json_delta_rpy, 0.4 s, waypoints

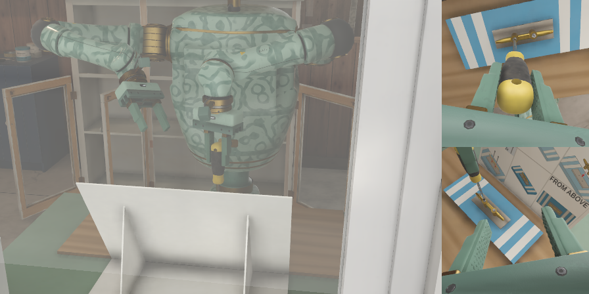R 435 -141 292, 55 52 -65, 79 -58 20, 60. L 481 25 234, 1 0 -100, -40 -91 0, 33. Base. Camera 1629 221 681, -93 -15 -34, -16 99 0

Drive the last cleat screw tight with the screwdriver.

{"right": {"position": {"x": 0.3, "y": -0.1, "z": -0.4}}, "left": {"position": {"x": -0.4, "y": 1.2, "z": -3.3}, "rotation": {"roll": 0.5, "pitch": 0.3, "yaw": -41.5}, "grip": 0.21}, "base": {"forward": 0.0, "left": -0.1, "turn_left": 0.0}}
